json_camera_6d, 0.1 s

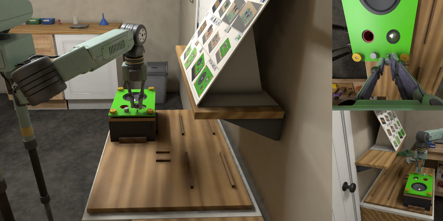R -108 -29 1009, 0 90 44, 100 -1 3, 16. Base. Camera 590, 0 -90 -44
{"arm": {"position": [-0.108, -0.029, 1.009], "rotation": [-0.037, -0.437, 0.899, 0.999, -0.013, 0.035], "gripper": 0.016}, "base": [0.000, 0.000, 0.000]}

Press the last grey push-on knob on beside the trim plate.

{"arm": {"position": [-0.108, -0.028, 1.008], "rotation": [-0.036, -0.440, 0.898, 0.999, -0.013, 0.034], "gripper": 0.000}, "base": [0.000, 0.000, 0.000]}
